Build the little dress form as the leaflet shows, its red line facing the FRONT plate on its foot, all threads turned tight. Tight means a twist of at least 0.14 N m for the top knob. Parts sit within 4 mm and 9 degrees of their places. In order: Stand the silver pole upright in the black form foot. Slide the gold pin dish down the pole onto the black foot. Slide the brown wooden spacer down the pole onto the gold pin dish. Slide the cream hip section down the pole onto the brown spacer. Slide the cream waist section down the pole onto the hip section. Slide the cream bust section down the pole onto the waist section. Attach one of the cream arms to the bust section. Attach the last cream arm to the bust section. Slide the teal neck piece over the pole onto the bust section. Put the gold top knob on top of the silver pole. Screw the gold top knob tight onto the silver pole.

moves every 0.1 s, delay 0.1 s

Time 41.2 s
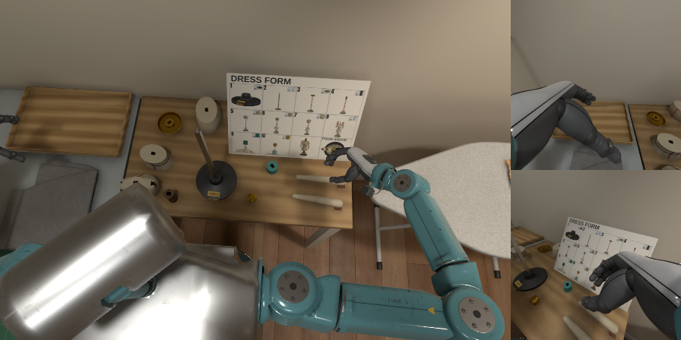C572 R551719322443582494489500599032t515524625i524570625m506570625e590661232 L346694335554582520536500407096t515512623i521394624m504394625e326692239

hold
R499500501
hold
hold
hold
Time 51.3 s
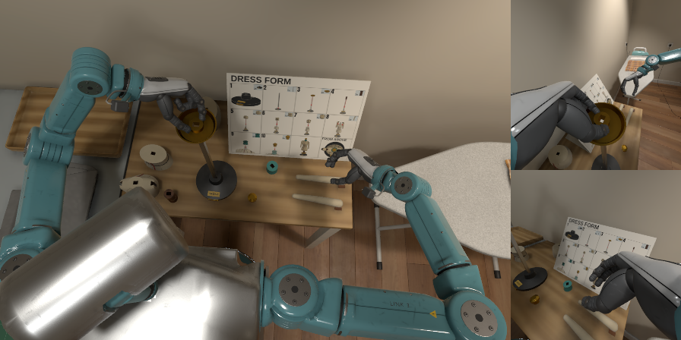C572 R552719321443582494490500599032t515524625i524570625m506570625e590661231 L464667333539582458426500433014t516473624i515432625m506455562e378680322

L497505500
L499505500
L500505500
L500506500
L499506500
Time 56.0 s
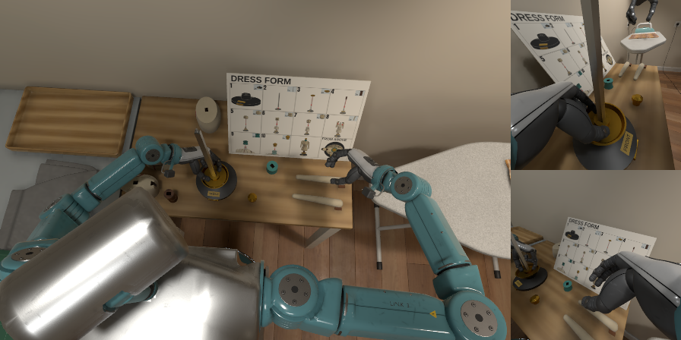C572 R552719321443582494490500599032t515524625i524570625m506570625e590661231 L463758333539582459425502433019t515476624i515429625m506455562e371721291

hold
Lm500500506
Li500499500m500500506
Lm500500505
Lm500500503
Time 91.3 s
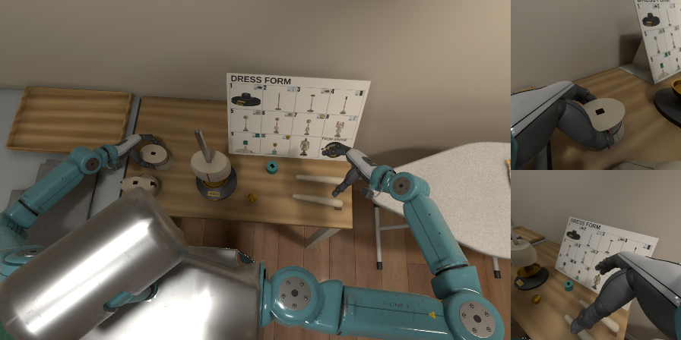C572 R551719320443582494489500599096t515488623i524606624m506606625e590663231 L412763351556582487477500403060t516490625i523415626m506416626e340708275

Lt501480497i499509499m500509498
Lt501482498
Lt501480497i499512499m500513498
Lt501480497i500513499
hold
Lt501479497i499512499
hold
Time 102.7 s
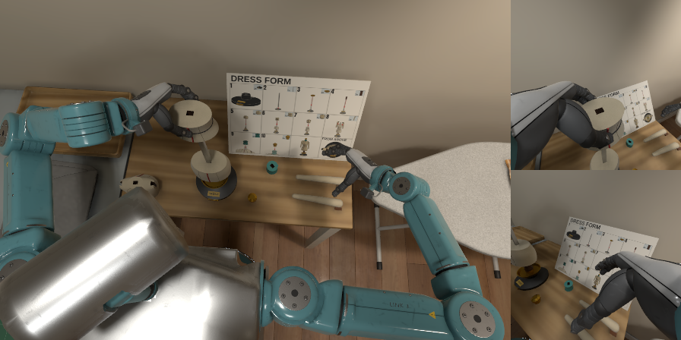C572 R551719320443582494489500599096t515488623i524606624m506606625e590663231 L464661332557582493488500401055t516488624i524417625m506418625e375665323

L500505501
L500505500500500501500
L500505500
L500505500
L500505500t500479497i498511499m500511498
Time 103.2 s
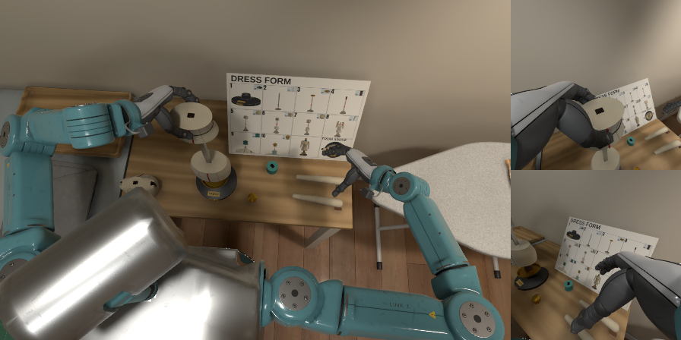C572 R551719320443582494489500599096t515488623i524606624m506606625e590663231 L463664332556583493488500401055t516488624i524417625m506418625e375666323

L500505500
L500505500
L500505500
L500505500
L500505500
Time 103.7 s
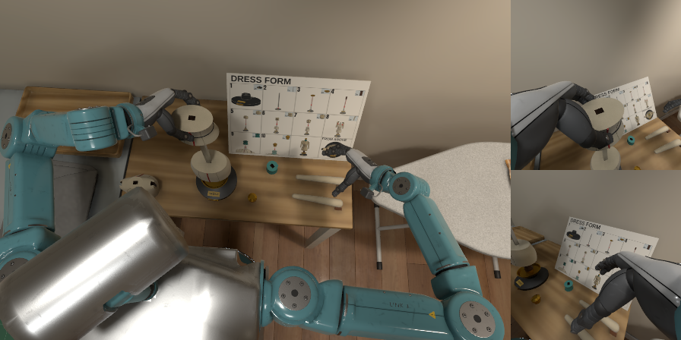C572 R551719320443582494489500599096t515488623i524606624m506606625e590663231 L463667332556583493488500401056t515488624i523417625m506418625e374668322

L500505500
L500505500
hold
hold
hold
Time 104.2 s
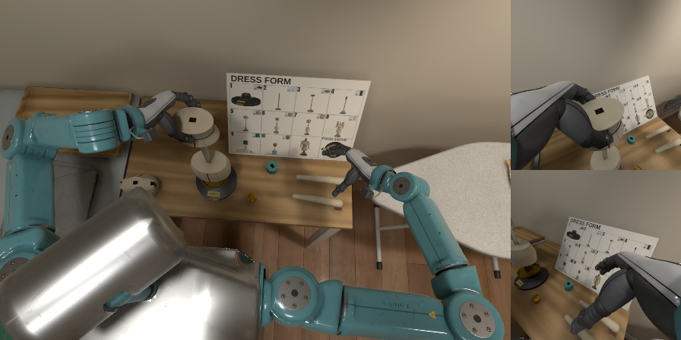C572 R551719320443582494489500599096t515488623i524606624m506606625e590663231 L463669332556583493488500401056t515488624i523417625m506418625e374670322

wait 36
L500510500
L500520500
L500531500
L499537500
L500542499
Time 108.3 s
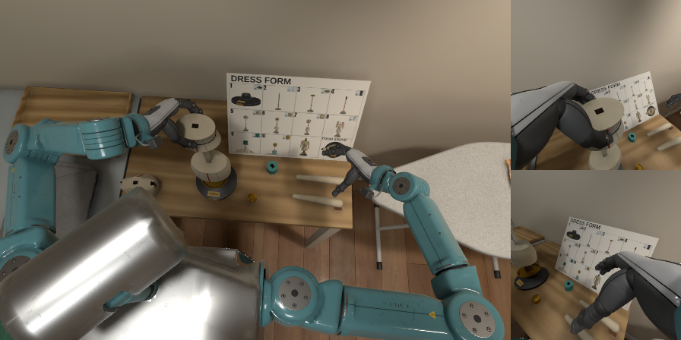C572 R551719320443582494489500599096t515488623i524606624m506606625e590663231 L464678332556583493488500401056t515488624i523417625m506418625e372675321

L500543500
L500544500
L499543500500501500500
L500541500e489522485
Re500504499 L500538500e491518486
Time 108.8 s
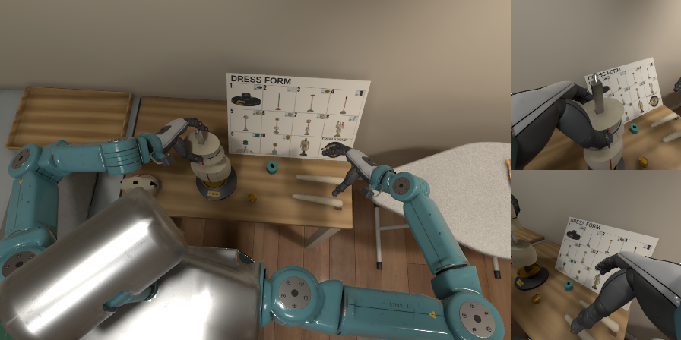C572 R551719320443582494489500599096t515488623i524606624m506606625e590663231 L463701332556583492487500401056t515488624i523417625m506418625e367690314

L500531500
L500523500
L500516500
L500513500
hold
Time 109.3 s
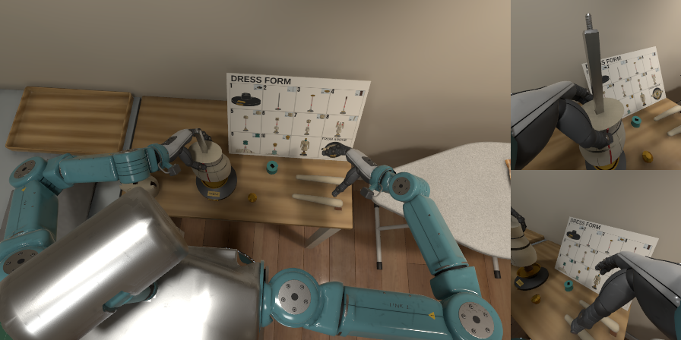C572 R551719320443582494489500599096t515488623i524606624m506606625e590664231 L463714332556583492487500401056t515488624i523417625m506418625e364698309

L500502500
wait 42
Lt500484498i500508500m500508499
Lt500494500i500503500m500503500
Lt500501500i500499500m500499500
L499500500t500501500i500499500m500499500
Lt500501500i500498500m500498500
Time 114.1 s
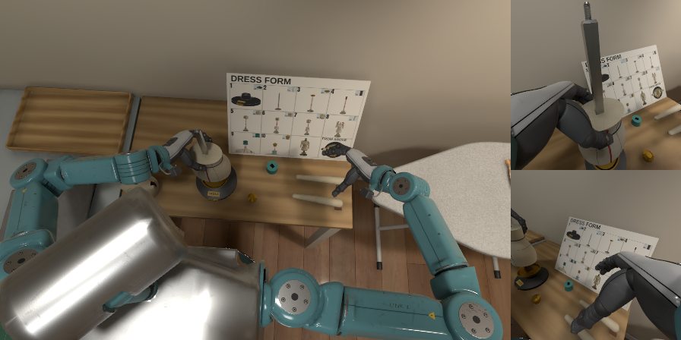C572 R551719320443582494489500599096t515488623i524606624m506606625e590664231 L464715332556583492487500401058t515489624i523416625m506417625e363699308

Lt500502500i500498500m500498500
Lt500506500i500494500m500494500
Lt500511500i500489500m500489500
Lt500511500i500490500m500490500
hold
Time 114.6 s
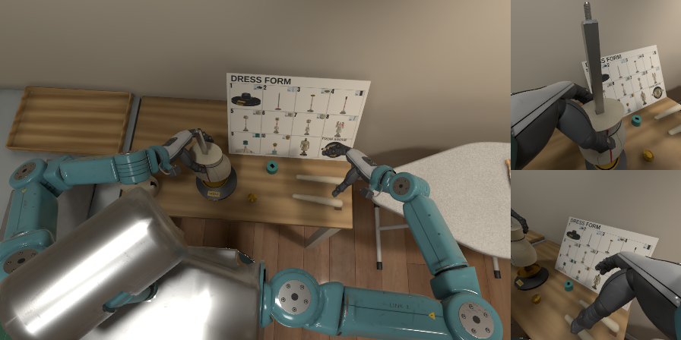C572 R551719320443582494489500599096t515488623i524606624m506606625e590664231 L463715332556583492487500401075t515498625i523407626m506408626e363699308

hold
hold
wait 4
L499498500
L492492501
L485485502
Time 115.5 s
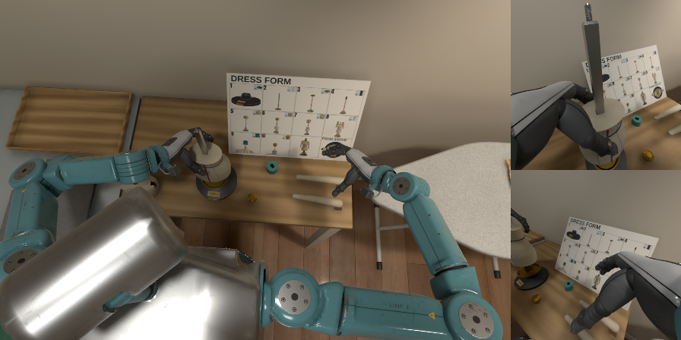C572 R551719320443582494489500599096t515488623i524606624m506606625e590664231 L463715332556583492487500401084t515503624i523403625m506404625e363699308

L479479503
L476475504
L474473503
L474474503500502500500t500503500i500497500m500496500
L476478503500508500500t500507499i500495500m500492500
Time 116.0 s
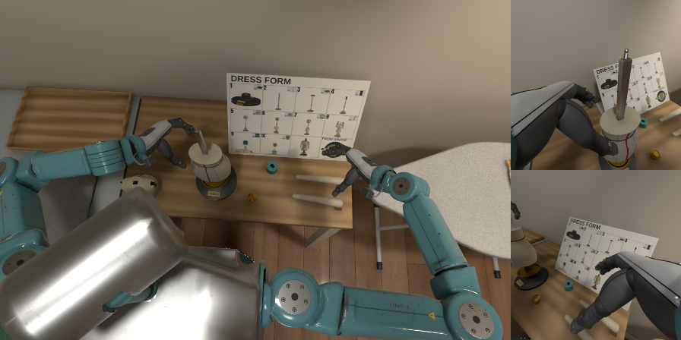C572 R551719320443582494489500599096t515488623i524606624m506606625e590664231 L451703333556583492487500401084t515503624i523403625m506404625e354691306

L478483504500516501500
L481490503499524501500i500497500
L484495502499529500500i500498500
L485499501500531499500i500498500
L485502500500531499500
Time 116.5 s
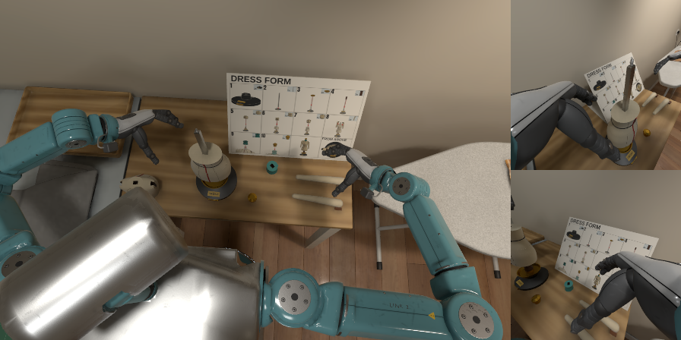C572 R551719320443582494489500599096t515488623i524606624m506606625e590664230 L440697334548583472451499413096t515510623i524397625m506396625e342683300

L486506499500531499500
L487509498500532500500
L488511497500532500500
L489513496500532500500
L490516495500531500500
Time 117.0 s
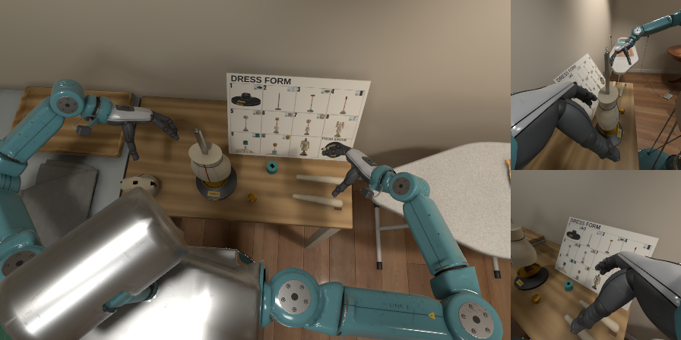C572 R551719320443582494489500599096t515488623i524606624m506606625e590664230 L432701333527582450412500452096t515510623i524396625m506396625e345685302

L491517495500531500500
L492518495500531500500
L493519495501531500500
L494521494501531501500e526501516
L496521494500531501500e527499516
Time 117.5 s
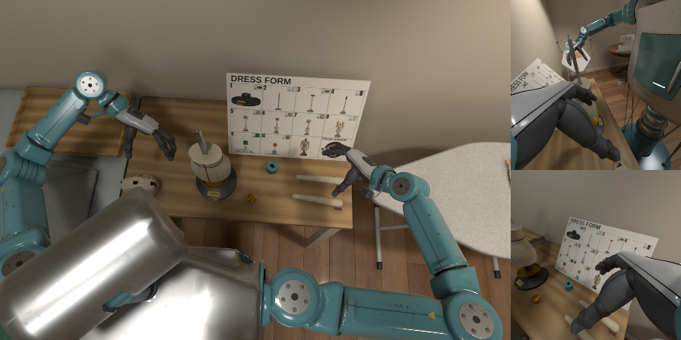C572 R551719320443582494489500599096t515488623i524606624m506606625e590664230 L427710330497582443400500506096t515510623i524396625m506396625e357689310

L497522494500531501500e525494516
L498522494500531500500e523488516
L498522494500531500500e523484515
L498522494500531500500e525483514
L499522494500531500500e526484513
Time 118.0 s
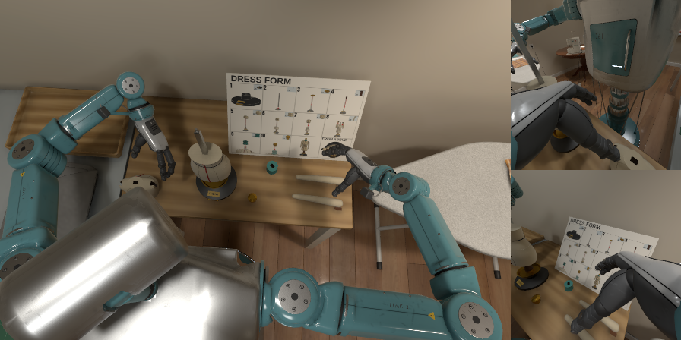C572 R551719320443582494489500599096t515488623i524606624m506606625e590664230 L424722327466582454419500559096t515510623i524396625m506396625e370685318

L500522494501531500500e527484512
L500521494501531500500e527485510
L499518494500531500500e528483509
L499517495500531500500e528482507
L498515496500530500500e527483506
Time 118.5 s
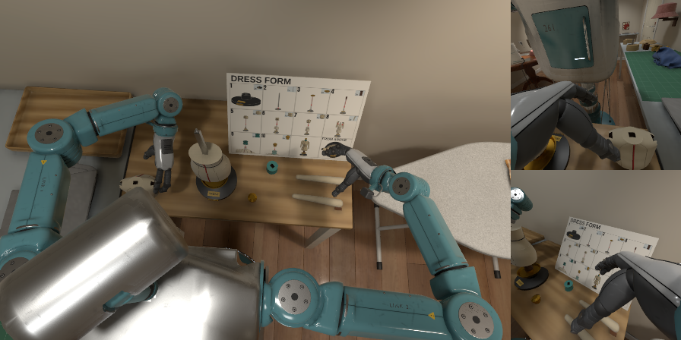C572 R551719320443582494489500599096t515488623i524606624m506606625e590664230 L423732325446582479463500593096t515510623i524396625m506396625e384676323

L496515496500526500500e520490503
L494515497500521500500
L491515498500513500500
L490516499
L493510500
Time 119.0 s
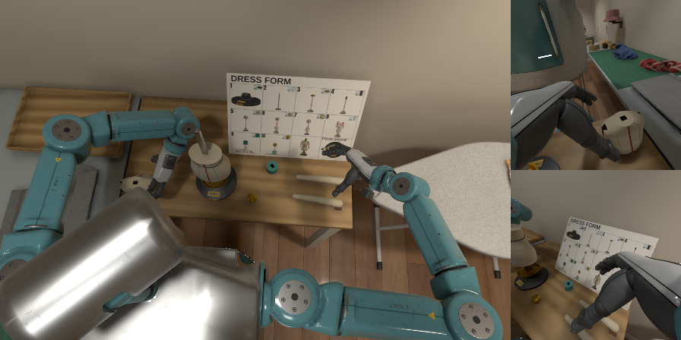C572 R551719320443582494489500599096t515488623i524606624m506606625e590664230 L419740324442582500500500600096t515510623i524396625m506396625e393673325

L497504500
hold
hold
hold
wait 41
L495507500t500498501i500503501m500502500
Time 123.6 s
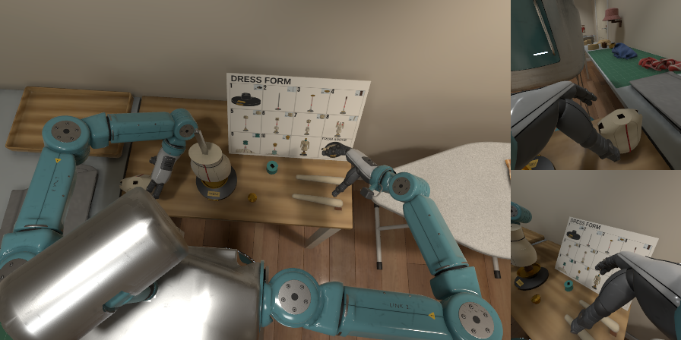C572 R551719320443582494489500599096t515488623i524606624m506606625e590664230 L418742324442582500499500600096t515510623i524396625m506396625e391675324

L490515500m500503500
L485522500
L483524500
L485522500
L487519500e495506498
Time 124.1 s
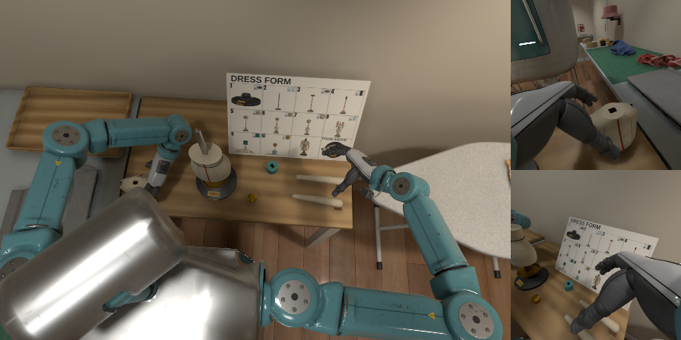C572 R551719320443582494489500599096t515488623i524606624m506606625e590664230 L412751324442582499499500600094t515508624i523399626m506399625e389679323

L489516500
L490515500t500498500m500503500
L490514500t500492500i500506500m500508500
L491512500t500489500i500510500m500512500
L495507500t500489500i500509499m500512500
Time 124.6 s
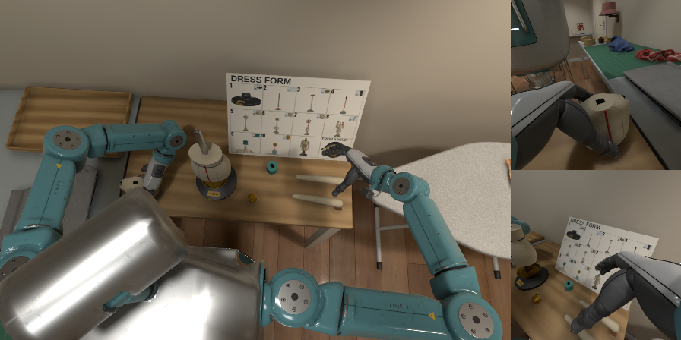C572 R551719320443582494489500599096t515488623i524606624m506606625e590664230 L406760324442582499499500600085t515503625i523403626m506404625e387683322

Lt500491500i500508499m500505500
Lt500496500i500503500m500499500
Lt500501500i500505500
Lt500493500i500503500m500505499
Lt501485500i500507500m500509499
Lt501476499i500509500m500512499
Li499510500
Li499511500m500512499
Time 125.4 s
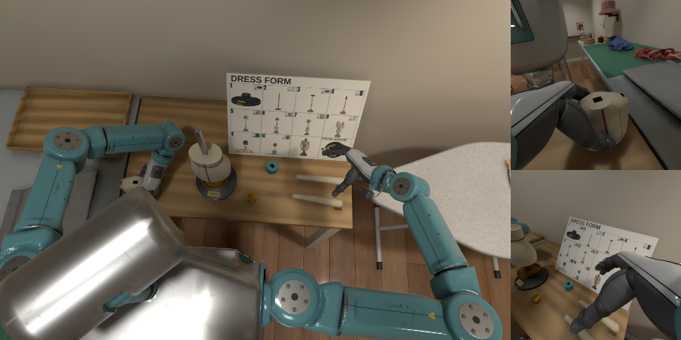C572 R551719320443582494489500599096t515488623i524606624m506606625e590664230 L405761324442582500499500600068t516494625i524412625m506411625e386684322

L500500500500500499500
hold
Lt500478498
hold
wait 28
L500490500
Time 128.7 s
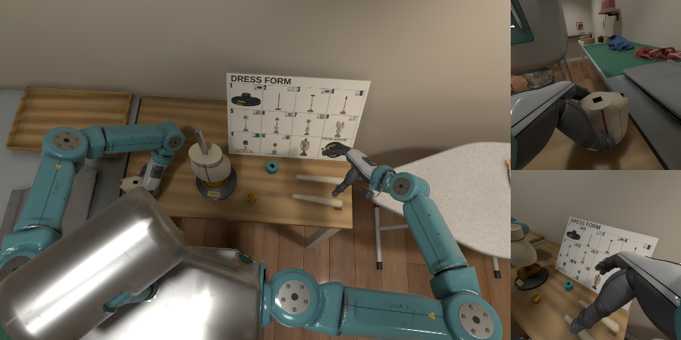C572 R551719320443582494489500599096t515488623i524606624m506606625e590664230 L405761324443582500499500600068t515494625i524413625m506411625e386683322

L500478500500499500500
L501468501500493500500
L503464501500487500500e487480502
L505463501500482500500e486479501
L506463501500479500500e485481500
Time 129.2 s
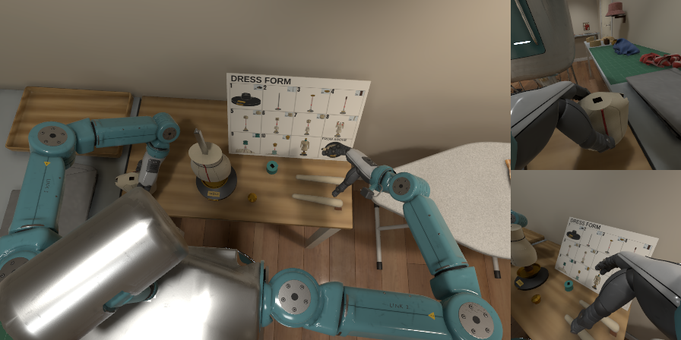C572 R551719320443582494489500599096t515488623i524606624m506606625e590664230 L406749324443582495490500600068t515495625i524413625m506411625e381677323

L506463501499477500500e482483498
L507463501499477501500e483484497
L507464500499477501500e484484497
L508464500500478500500
L508464501500478500500
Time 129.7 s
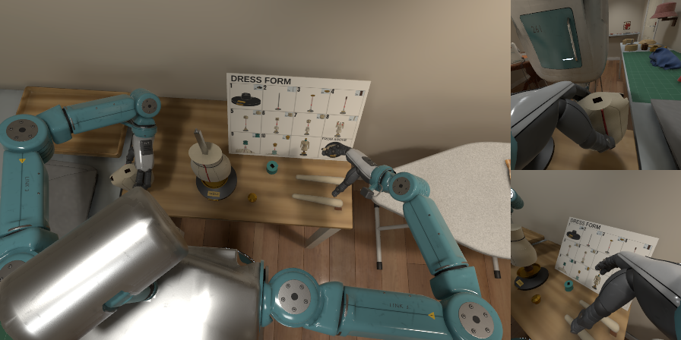C572 R551719320443582494489500599096t515488623i524606624m506606625e590664230 L410730323449582473452500588068t515495625i524413625m506411625e372667322

L508464501500477500500
L509464501500477500500
L509465500500478500500e483482492
L510465500499478500500e481482489
L510465501499477500500e482484489
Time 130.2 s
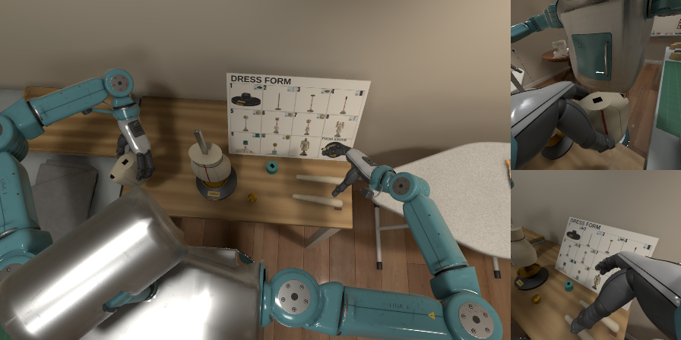C572 R551719320443582494489500599096t515488623i524606624m506606625e590664230 L415711323464582455421499562068t515495625i524413625m506411625e362659318

L510466501500477500500e482484488
L511466501500478499500
L511466501500478499500t502478499
L512466501500477500500
L512467501499477500500
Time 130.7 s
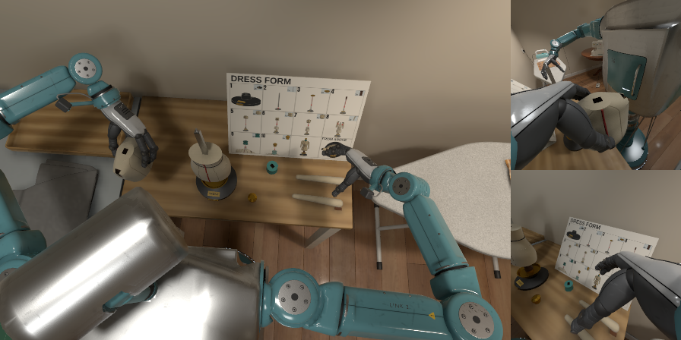C572 R551719320443582494489500599096t515488623i524606624m506606625e590663231 L421693323486582445403500525068t515495625i524413625m506411625e353651312

L513468501499478500500
L513469501500478500500
L514469501500477500500
L514470501500477499500
L515471502500478499500
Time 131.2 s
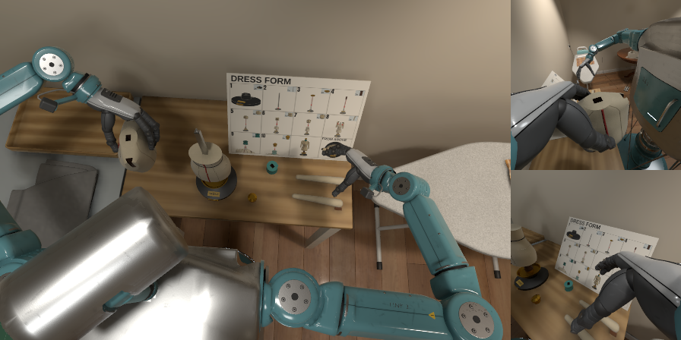C572 R551719320443582494489500599096t515488623i524606624m506606625e590663231 L429676324509582443401500484068t515495625i524413625m506411625e346644304

L515472503500478500500
L516474503500477500500
L517476502500477500500
L517477502499477499500
L518478503499478499500
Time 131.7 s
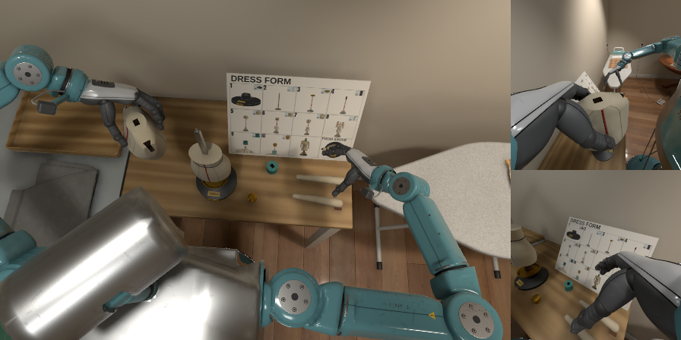C572 R551719320443582494489500599096t515488623i524606624m506606625e590663231 L438662325531582452416500446068t515495625i524413625m506411625e343636298

L519481503500478500500e506473488
L520484503500477500500e509470487
L520486503500477500500e512468486
L521489504500477499500e517465485
L521492505500477500500e521466487
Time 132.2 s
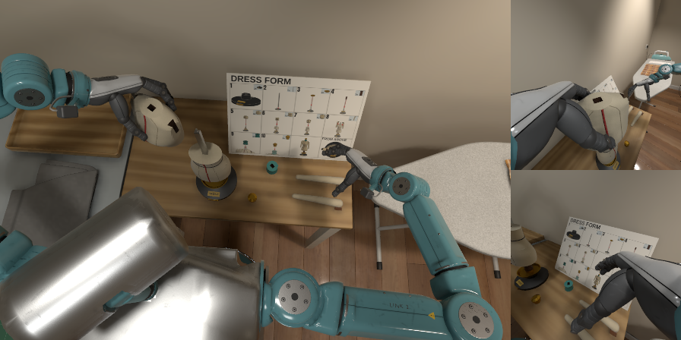C572 R551719320443582494489500599096t515488623i524606624m506606625e590664230 L449652327548582468444500417068t515495625i524413625m506411625e346622292

L522496504500477500500e524471491
L522499504500478500500e526475496
L520505504500481499500e526480499
L516510504500485499500e523486502
L510516502499490499500e514497508
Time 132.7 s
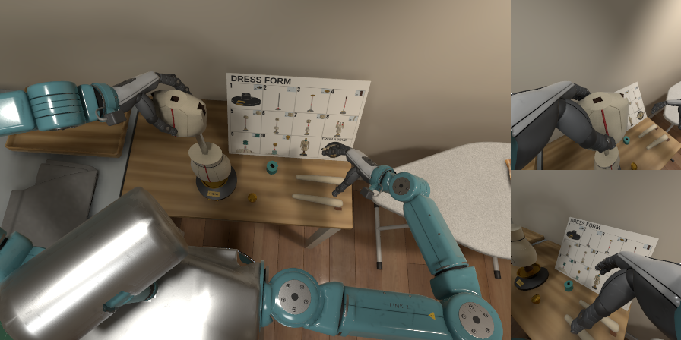C572 R551719320443582494489500599096t515488623i524606624m506606625e590664230 L460651330556582489480500402068t515495625i524413625m506411625e359608288

L504518501e505506512
L501512500500499500500e500507509
hold
hold
hold
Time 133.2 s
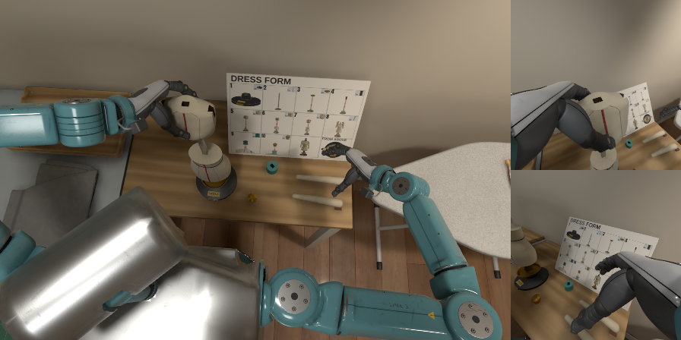C572 R551719321443582494489500599096t515488623i524606624m506606625e590664230 L463658331557582494488500401068t515495625i524413625m506411625e362608291

hold
hold
hold
L500500500
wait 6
Lt503478498
hold
hold
hold
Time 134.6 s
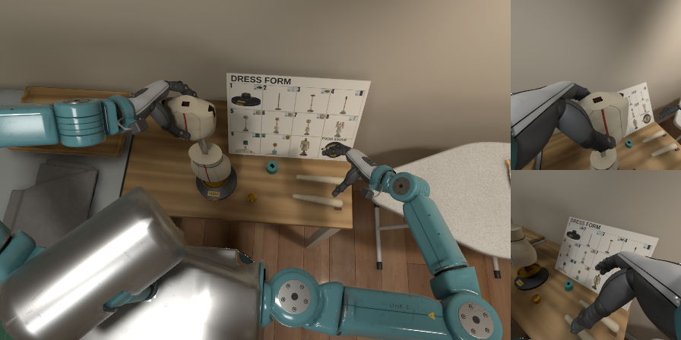C572 R551719320443582494489500599096t515488623i524606624m506606625e590664230 L463658331557582493488500401068t516495625i524413625m506412625e362608292

hold
hold
Lt500478498
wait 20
Lt500478498
hold
hold
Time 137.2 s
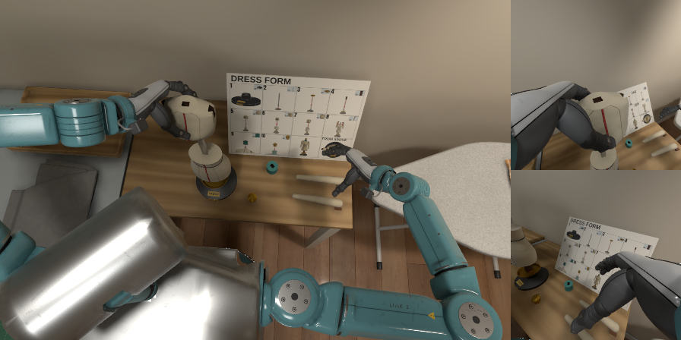C572 R551719320443582494489500599096t515488623i524606624m506606625e590664230 L463658331557582493488500401068t515495624i524413626m506412625e362608292

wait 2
L500501500
L500503500499499500500
L500504500
L500505500499499500500
L500505500500499500500
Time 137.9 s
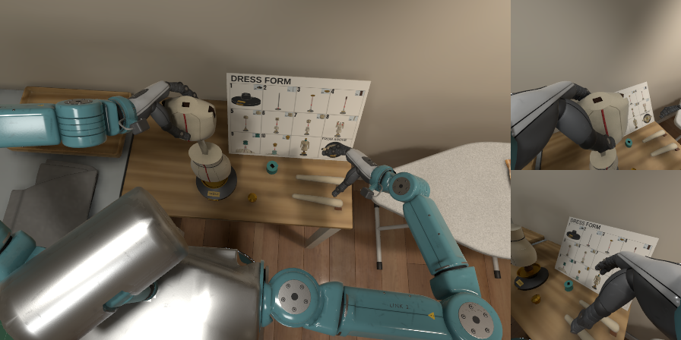C572 R551719320443582494489500599096t515488623i524606624m506606625e590664230 L463659331558582493489499401068t515495624i524413626m506412625e363609292

L500505501500499501500
L500505500
L500505500
L500505500
L500504500
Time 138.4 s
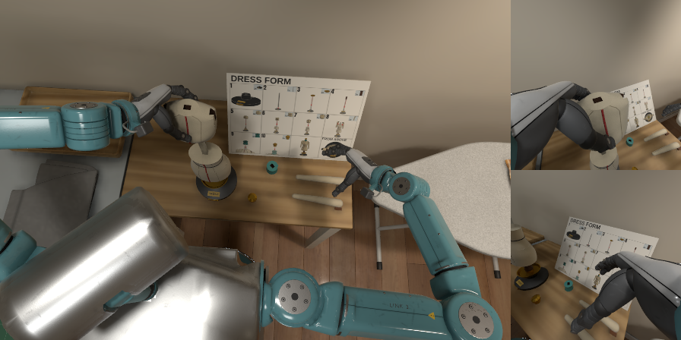C572 R551719320443582494489500599096t515488623i524606624m506606625e590664230 L463661331557582494490499400068t515495624i524413626m506412625e363609293

L500505500
L500505500
L500505500
L500505500
L500505500
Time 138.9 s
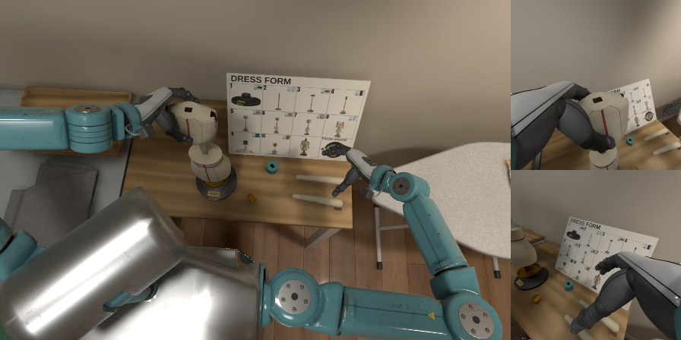C572 R551719320443582494489500599096t515488623i524606624m506606625e590664230 L463664331557582494490499400068t515495624i524413626m506412625e364609294

L500505500
L500504500
hold
hold
hold
